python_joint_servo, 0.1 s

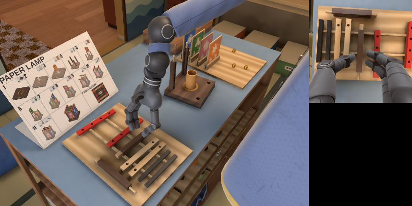R joints 72 27 -103 109 -55 -14 153, 578 69 82, -7 34 -94, 98 21 0, 28, tips 0 -26 176, 15 24 178, -15 25 178. Torso joints 914. Base. Camera 29 404 797, 60 -43 -68, -59 -81 0
arm.servo_j([1.264, 0.473, -1.805, 1.902, -0.965, -0.238, 2.663])
arm.gripper.move(0.028)
arm.move_thumb(0.000, -0.026, 0.176)
arm.move_index(0.015, 0.024, 0.178)
arm.move_middle(-0.015, 0.025, 0.178)
torso.move(0.914)
base.move(0.000, 0.000, 0.000)

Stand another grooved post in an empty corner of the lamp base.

arm.servo_j([1.245, 0.512, -1.789, 1.902, -0.917, -0.204, 2.611])
arm.gripper.move(0.029)
arm.move_thumb(0.000, -0.027, 0.176)
arm.move_index(0.015, 0.025, 0.178)
